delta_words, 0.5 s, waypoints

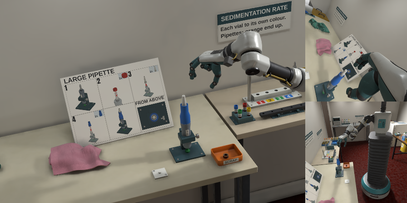R 101 767 1460, -28 95 17, -80 -33 51, 60, tips 15 10 124, 24 85 125, 6 85 125, -10 40 66, -22 39 59. Base. Camera 1910, -5 50 87, 100 10 0

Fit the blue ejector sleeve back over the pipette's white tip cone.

done
